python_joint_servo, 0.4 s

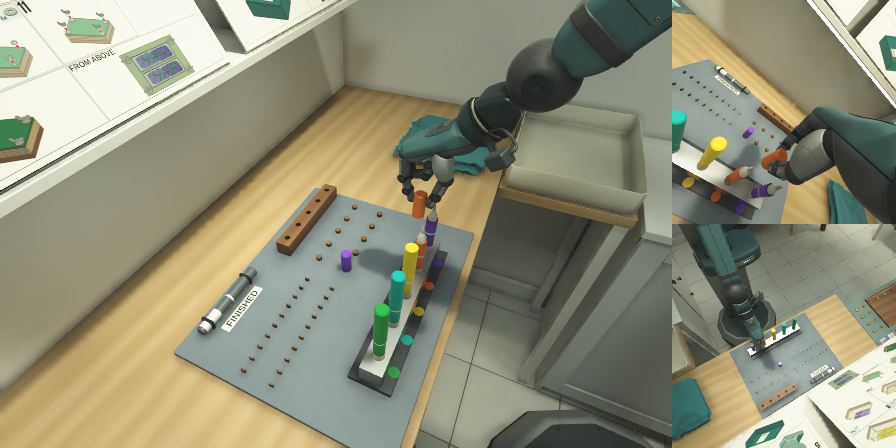R joints 3 20 125 -2 0, 562 -15 997, 1 0 -100, 100 -6 1, 6, tips 15 30 125, 16 59 126, 7 44 64. Torso joints 682. Camera 434 451 1383, 38 -62 -68, -87 -49 -4
arm.servo_j([0.060, 0.349, 2.174, -0.037, -0.004])
arm.gripper.move(0.006)
arm.move_thumb(0.015, 0.030, 0.125)
arm.move_index(0.016, 0.059, 0.126)
arm.move_middle(0.007, 0.044, 0.064)
torso.move(0.682)

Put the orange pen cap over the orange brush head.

arm.servo_j([0.031, 0.304, 2.233, -0.041, 0.004])
arm.gripper.move(0.000)
arm.move_thumb(0.016, 0.044, 0.121)
arm.move_index(0.018, 0.046, 0.121)
arm.move_middle(0.007, 0.045, 0.062)
